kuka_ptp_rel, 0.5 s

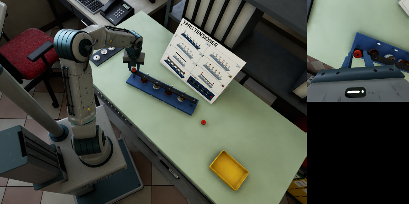R joints -75 31 -38 108 24 50 142, 398 340 100, 0 0 -100, 88 -47 0, 33. Torso joints 512. Base. Camera 145 -299 1040, 25 38 -89, 90 -42 7

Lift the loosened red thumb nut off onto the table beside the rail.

PTP_REL {A1 -5.18, A2 2.93, A3 -7.67, A4 -0.25, A5 6.09, A6 2.24, A7 19.90}
